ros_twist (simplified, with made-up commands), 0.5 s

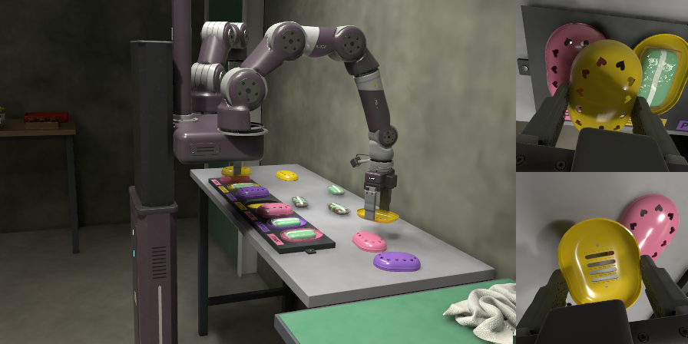R 458 -230 80, 1 0 -100, -85 -53 0, 84. L 222 400 75, 0 0 -100, -8 -100 0, 72. Base. Camera -335 -1418 520, 33 92 -23, 94 -33 3

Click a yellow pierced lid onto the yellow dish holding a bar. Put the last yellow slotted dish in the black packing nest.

right_twist: {linear: {x: -0.130, y: 0.203, z: -0.001}, angular: {x: -0.01, y: 0.00, z: 0.57}}
right_gripper: {position: 0.080}
left_twist: {linear: {x: 0.012, y: -0.123, z: -0.026}, angular: {x: 0.00, y: 0.00, z: 0.11}}
left_gripper: {position: 0.069}
cmd_vel: {linear: {x: 0.000, y: 0.000}, angular: {z: 0.000}}
